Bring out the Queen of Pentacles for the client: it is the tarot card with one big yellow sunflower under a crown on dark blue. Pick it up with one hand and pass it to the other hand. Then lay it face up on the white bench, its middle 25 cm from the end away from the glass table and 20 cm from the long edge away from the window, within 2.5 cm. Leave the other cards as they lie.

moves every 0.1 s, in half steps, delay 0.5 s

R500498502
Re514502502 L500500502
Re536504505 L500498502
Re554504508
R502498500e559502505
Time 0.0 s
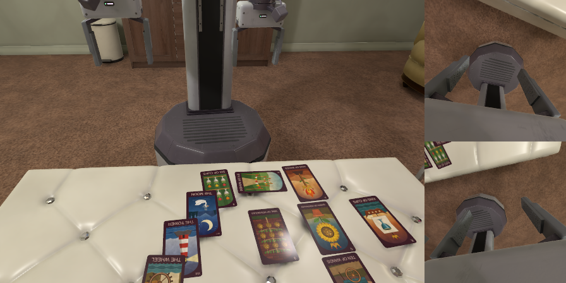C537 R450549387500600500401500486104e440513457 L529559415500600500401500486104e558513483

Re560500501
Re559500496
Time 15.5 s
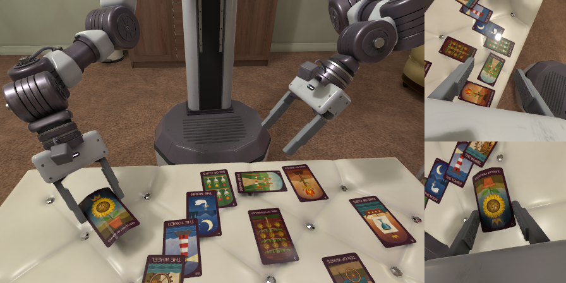C537 R445602321535586463426501433066e438536411 L534576352442579481470500595084e588525421

R501504502
hold
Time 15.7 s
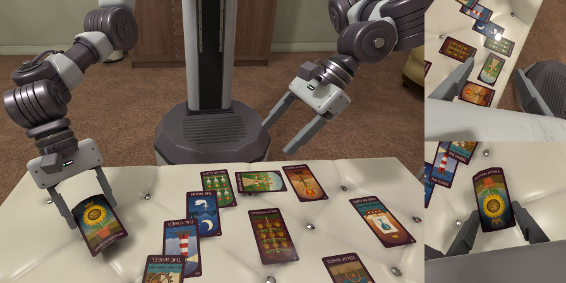C537 R442605320531587461422500438066e437536412 L534576352442579481470500595084e588525421

hold
hold
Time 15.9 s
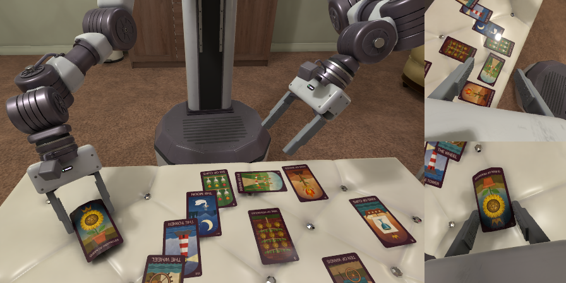C537 R442608320531587461421501438066e436536411 L534576352442579481470500595084e588525421

hold
hold
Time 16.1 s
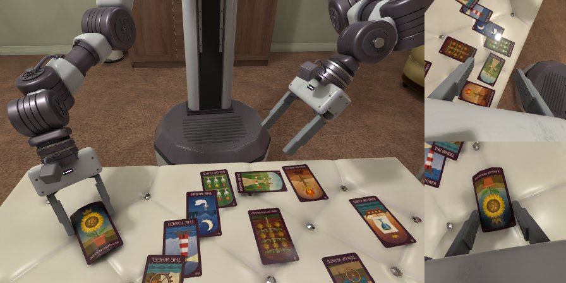C537 R442608320531587461421500439066e436536412 L534576352442579481470500595084e588525421

R502498500
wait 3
R500496502500500500506
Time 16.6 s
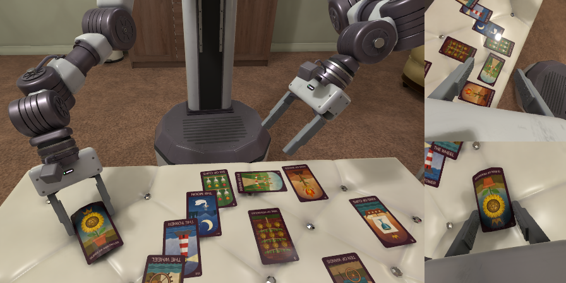C537 R442608320531587461421500439066e437536412 L534576352442579481470500595084e588525421

R500494502500500500516
hold
R499490504
R499474504e514502503
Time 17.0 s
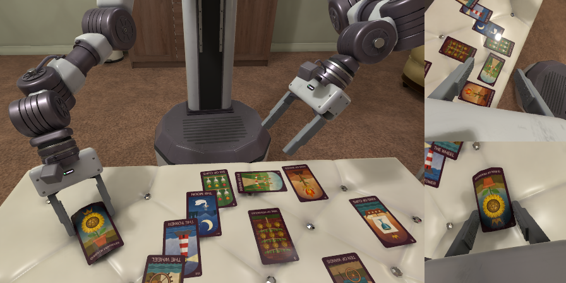C537 R442608320531587461421500439066e437536412 L534576352442579481470500595084e588525421

R500452508501500502500
R499424520509500506500
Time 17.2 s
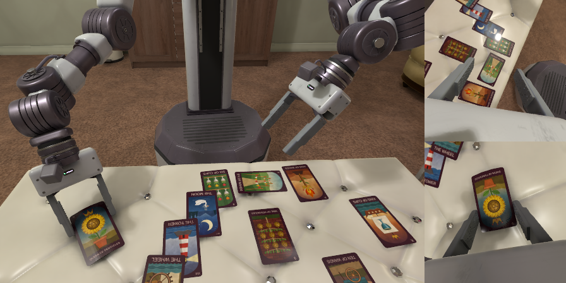C537 R442608320531587461421500439075e437536412 L534576352442579481470500595084e588525421

R494408533515500512500
R492416539519500515500
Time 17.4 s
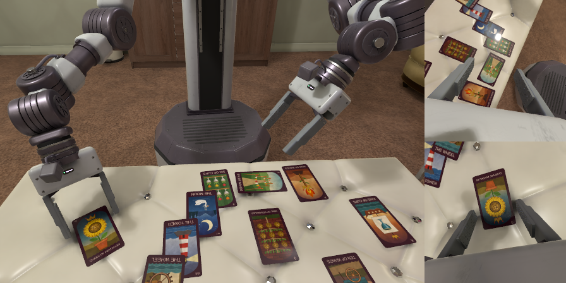C537 R442607320531587461421500439082e437536412 L534576352442579481470500595084e588525421

R492438541519500515500
R495466528
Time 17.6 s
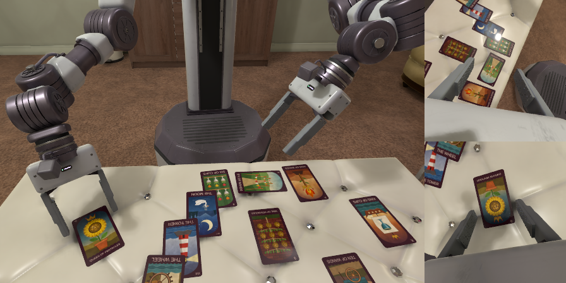C537 R442603321531587461421500439082e439537413 L534576352442579481470500595084e588525421

hold
hold
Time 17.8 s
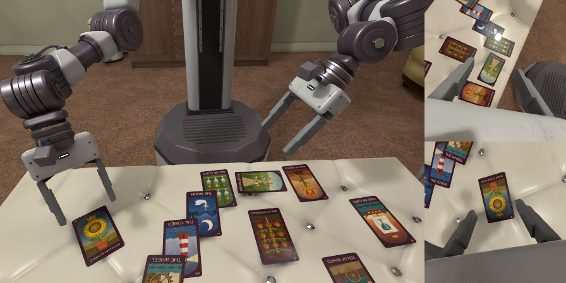C537 R441595323527590465421500439082e442537413 L534576352442579482470500595084e588525421

R500498502
hold
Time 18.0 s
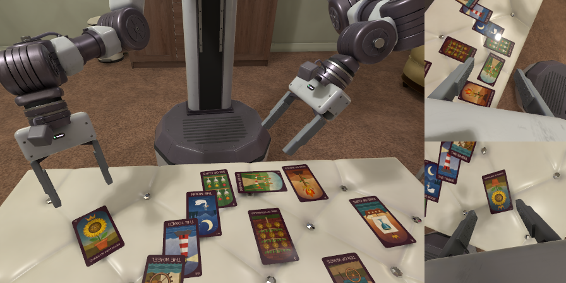C537 R440588327522593470421500439082e447537411 L534576352442579482470500595084e588525421

hold
hold
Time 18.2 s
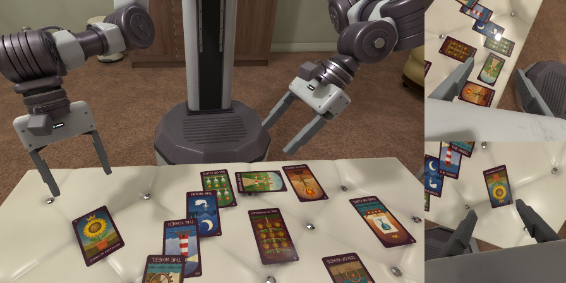C537 R440587329521594472421500439082e449536411 L534576352442579482470500595084e588525421

hold
hold
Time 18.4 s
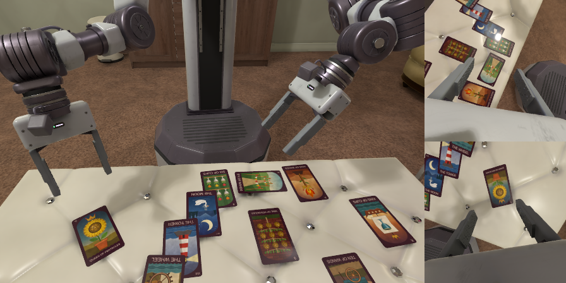C537 R440587329521594472421500439082e448536410 L534576352442579482470500595084e588525421

hold
hold
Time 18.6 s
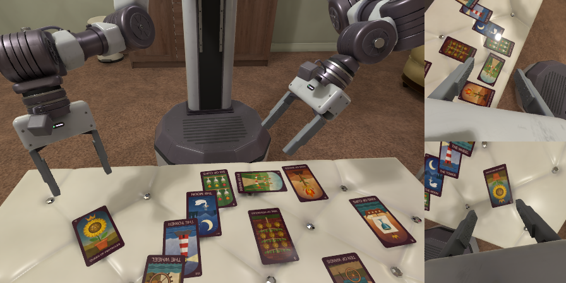C537 R440587329521594472421500439082e449536410 L534576352442579481470500595084e588525421

hold
hold
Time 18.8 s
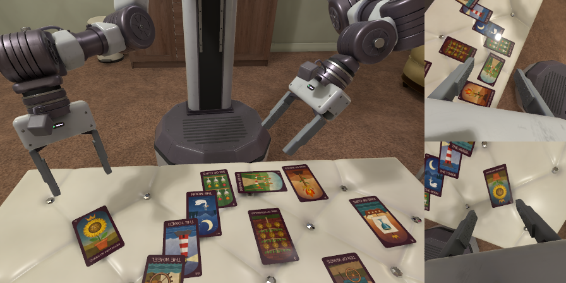C537 R440587329521594472421500439082e449536410 L534576352442579481470500595084e588525421

hold
hold
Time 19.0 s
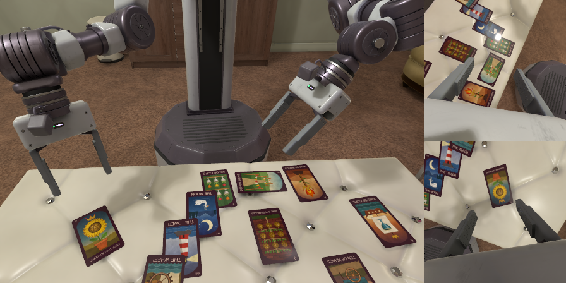C537 R440587329521594473421500439082e449536410 L534576352442579481470500595084e588525421

done
